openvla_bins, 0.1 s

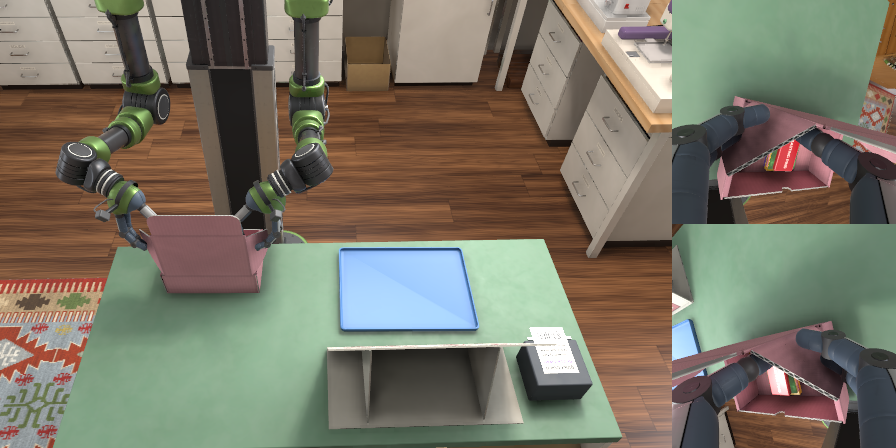R -430 40 1220, 38 84 39, -88 20 43, 24, tips 0 -13 140, 12 18 143, -12 39 147. L -201 40 1224, -39 84 38, -87 -20 -46, 30, tips 0 15 141, 12 -20 144, -12 -44 147. Base. Camera 1971, 1 -68 -74

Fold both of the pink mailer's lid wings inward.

128 128 128 128 128 128 15 128 126 130 128 128 129 128 128 128 128 128 128 129 128 128 4 128 129 130 128 128 129 128 128 128 128 128 128
